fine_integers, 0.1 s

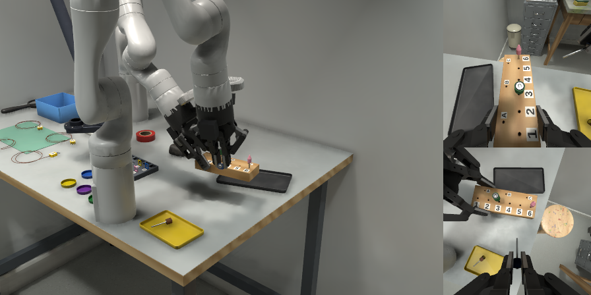R 303 -389 968, 13 19 -97, 90 -42 4, 12. L 287 -247 902, 53 -36 -77, -56 -83 0, 56. Camera 212 -1321 1404, 9 91 -40, 100 -10 0
30275,-38935,96794,-25561,-16328,-3303,1156,28709,-24732,90212,26552,-8179,9684,5554

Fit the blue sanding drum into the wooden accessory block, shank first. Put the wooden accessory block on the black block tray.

31725,-37823,97935,-25836,-16745,-2576,0,29114,-24194,90788,26536,-8170,9722,4578
